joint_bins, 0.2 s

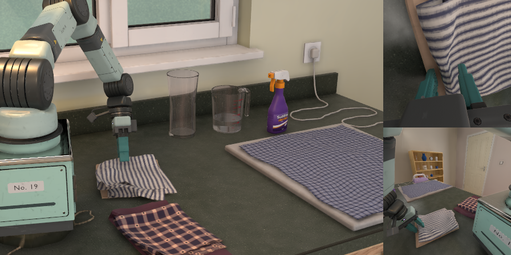R joints -73 67 -19 87 7 51 56, 260 339 30, 0 -43 -90, 0 -90 43, 34. Camera 72 -1424 767, 21 92 -34, 98 -22 2

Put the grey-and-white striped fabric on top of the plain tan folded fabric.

128 128 128 128 128 128 128 110
